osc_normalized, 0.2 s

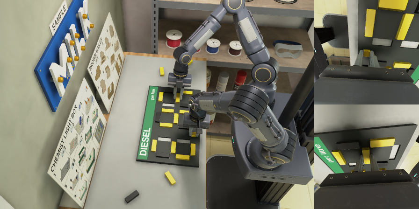R 450 -141 921, 1 27 -96, -100 0 -1, 19. L 363 69 919, 0 0 -100, 100 0 0, 19. Base. Camera 452 813 2008, 7 -63 -77, -99 -11 1

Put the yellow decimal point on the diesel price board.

[-0.001, -0.001, -0.038, 0.000, 0.000, 0.000, 0.82, -0.001, 0.000, -0.036, 0.000, 0.000, 0.000, 0.82, 0.000, 0.000, 0.000]
